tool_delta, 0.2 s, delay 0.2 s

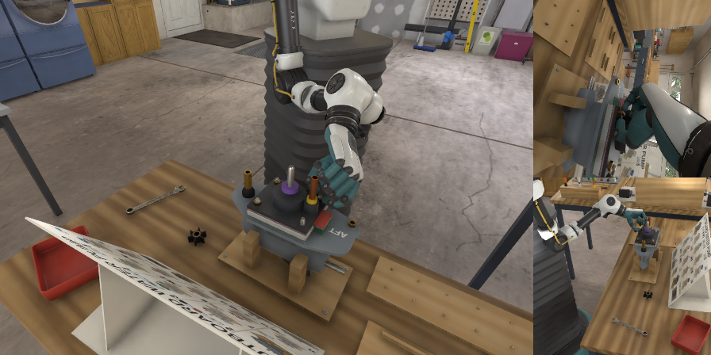R 96 365 410, -63 70 -33, 47 1 -88, 7, tips 17 30 106, 18 61 107, 7 43 71, -9 40 63, -21 39 57. Base. Camera 562, 1 61 79, 100 -1 0

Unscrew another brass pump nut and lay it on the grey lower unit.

R500497499541499540494t501505500i500496501m499500504r500500503l500500503 B500500500
